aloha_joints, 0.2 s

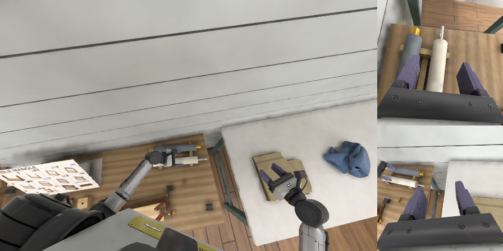R joints -26 33 12 127 71 -55 138, 357 -293 391, 60 60 -53, 71 -71 0, 54. L joints -20 10 -11 95 61 -51 99, 300 111 151, 34 -72 -61, -91 -42 0, 70. Torso joints 618. Base. Camera 212 19 1001, 34 13 -93, 35 -94 0
[-0.343, 0.176, -0.186, 1.654, 1.062, -0.889, 1.730, 0.74, -0.447, 0.570, 0.208, 2.221, 1.241, -0.952, 2.405, 0.57, 0.618, 0.000, 0.000, 0.000]

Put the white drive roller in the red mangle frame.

[-0.339, 0.176, -0.191, 1.613, 1.079, -0.875, 1.690, 0.74, -0.447, 0.570, 0.208, 2.221, 1.242, -0.952, 2.405, 0.57, 0.618, 0.000, 0.000, 0.000]
